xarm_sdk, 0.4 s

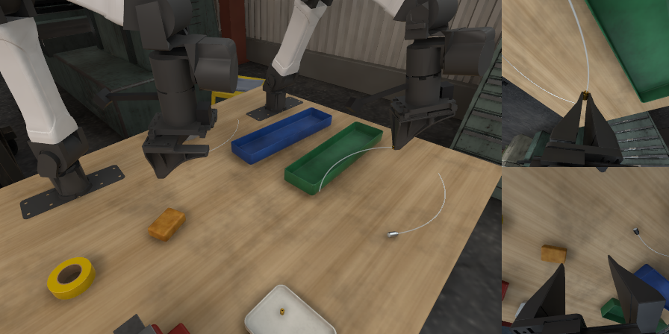R 232 -147 918, -6 2 -100, -75 66 5, 75. L 464 272 884, 21 11 -97, -71 70 -8, 9. Camera 667 -289 1216, -63 50 -60, 64 77 -3
right.set_servo_cartesian([232.3, -146.8, 917.9, 177.0, -1.5, -131.5])
right.set_gripper_position(850)
left.set_servo_cartesian([464.3, 271.8, 884.5, -175.5, 13.1, -133.5])
left.set_gripper_position(100)

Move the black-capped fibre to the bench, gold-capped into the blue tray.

right.set_servo_cartesian([232.2, -146.5, 918.0, 176.9, -1.5, -131.6])
left.set_servo_cartesian([460.0, 271.4, 890.2, -175.4, 12.9, -133.7])
left.set_gripper_position(61)
